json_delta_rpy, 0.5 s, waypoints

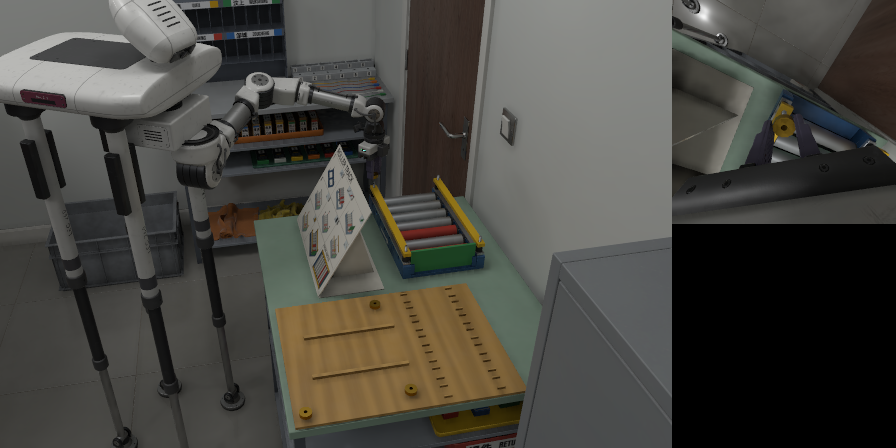R 604 461 142, 0 1 -100, 33 94 1, 28. Base. Camera 1137 -1371 1169, -29 79 -54, 94 33 -2

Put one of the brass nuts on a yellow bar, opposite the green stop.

{"arm": {"position": {"x": 0.4, "y": 0.1, "z": -21.0}, "rotation": {"roll": 0.0, "pitch": -0.1, "yaw": -0.1}, "grip": 0.17}, "base": {"forward": -0.1, "left": 0.0, "turn_left": 0.0}}
